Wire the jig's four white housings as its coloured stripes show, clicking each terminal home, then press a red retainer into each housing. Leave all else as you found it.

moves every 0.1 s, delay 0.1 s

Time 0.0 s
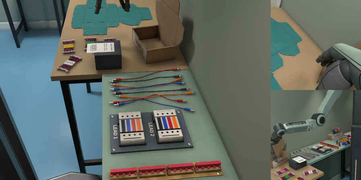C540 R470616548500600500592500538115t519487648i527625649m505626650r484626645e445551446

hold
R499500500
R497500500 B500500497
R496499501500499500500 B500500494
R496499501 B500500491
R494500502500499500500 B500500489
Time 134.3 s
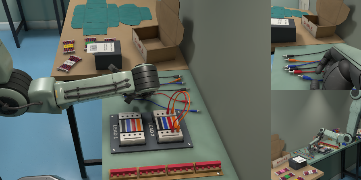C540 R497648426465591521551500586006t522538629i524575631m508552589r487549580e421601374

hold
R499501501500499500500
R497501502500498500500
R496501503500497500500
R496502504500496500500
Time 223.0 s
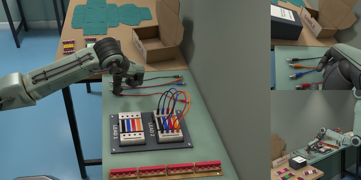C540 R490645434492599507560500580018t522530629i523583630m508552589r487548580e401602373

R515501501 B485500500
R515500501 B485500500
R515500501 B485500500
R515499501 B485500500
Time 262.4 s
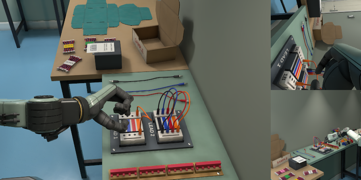C540 R495627380576565496517485597006t522538629i524575631m508552587r487549578e367602372

R499481507505514509500m500500502
R499481507506515509500r500500501
R499482507506515508500m500501501
R500482506506514508500
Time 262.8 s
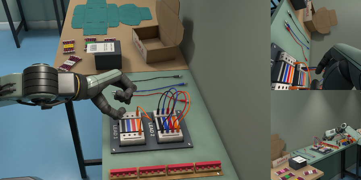C540 R494620382565575487539482590006t522538629i524575631m508552589r487549579e366602371

R500482506507514508500
R501483507508515507500
R502484508507516507500
R504485508507516506500
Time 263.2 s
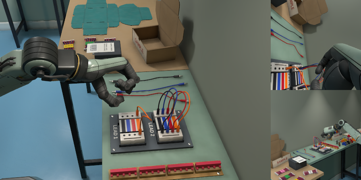C540 R494613385552583482560479577006t522538629i524575631m508552589r487549580e369602369

R506487508507515505500
R508490509506515505500
R510491510506516505500
R512493511506517505500
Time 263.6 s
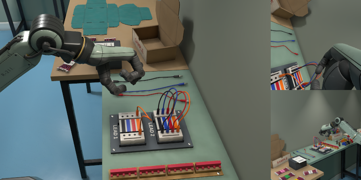C540 R496607389540589479579478558006t522538629i524575631m508552589r487549580e376602369

R514496512505517504500
R517498513505517504500
R519499513504517504500
R520501514504516504500
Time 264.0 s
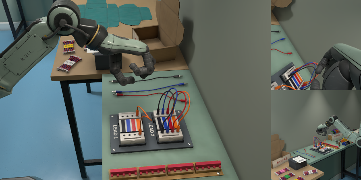C540 R504606395526594477594481530006t522538629i524575631m508552589r487549580e391601373

R522503515504517504500
R524505515503517504500
R526507515502517504500
R528509515502517504500
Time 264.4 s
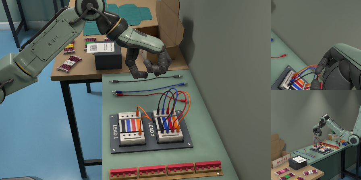C540 R512608400515596477599486507006t522538629i524575631m508552589r487549580e402599379

R529510516502517504500
R530511516502516504500
R530512516502515504500
R527512514502513504500
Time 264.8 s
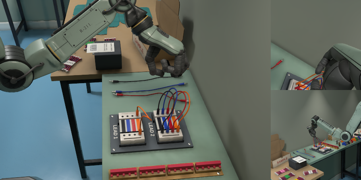C540 R527614408501597477597494477006t522538629i524575631m508552589r487549580e423589390

R522510512502511503500
R515506508501507502500
R508503504501504501500
hold
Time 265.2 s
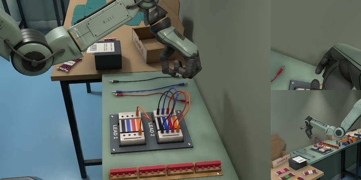C540 R533617412494598479594498466006t522538629i524575631m508552589r487549580e431583395

hold
hold
hold
hold
Re501505501
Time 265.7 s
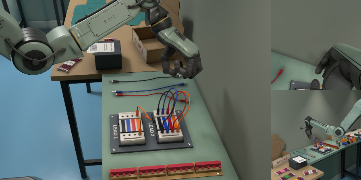C540 R533617412494598480594498465006t522538629i524575631m508552589r487549580e432583395

R500499500e502509501
Re503511502
Re504511502
Re504513502
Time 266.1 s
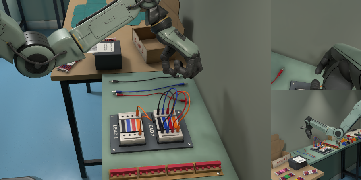C540 R533617412494598480594498465006t522538629i524575631m508552589r487549580e433586395

Re505514503
Re506515503
Re506515503
Re506515503
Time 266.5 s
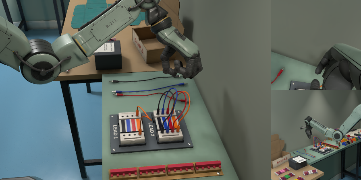C540 R534617412494598480594498465006t522538629i524575631m508552589r487549580e435592396

Re507514503
Re507514503
Re506513503
Re506511503
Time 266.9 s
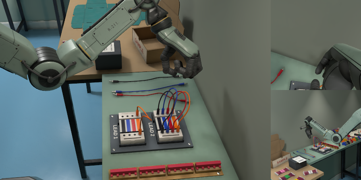C540 R533617412494598480594498465006t522538629i524575631m508552589r487549580e437599398

R500500500e505510503
R500501500e504509502
Re503506502
Re502504501
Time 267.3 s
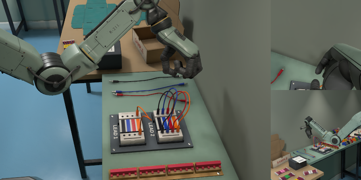C540 R533617412494598480594498465006t522538629i524575631m508552589r487549580e440604399

hold
hold
hold
hold
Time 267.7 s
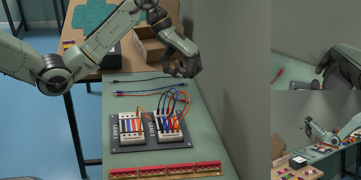C540 R534617412494598480594498465006t522538629i524575631m508552589r487549580e440605399

R498505504502504498500
R496510509503508497500
R493514512505511496500
R492515513507514494500
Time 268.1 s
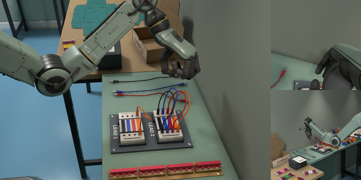C540 R532620415496599484590497457006t522538629i524575631m508552589r487549580e439606400

R492516512507515494500
R492515510507515494500
R492513508508514494500
R493512506509514494500
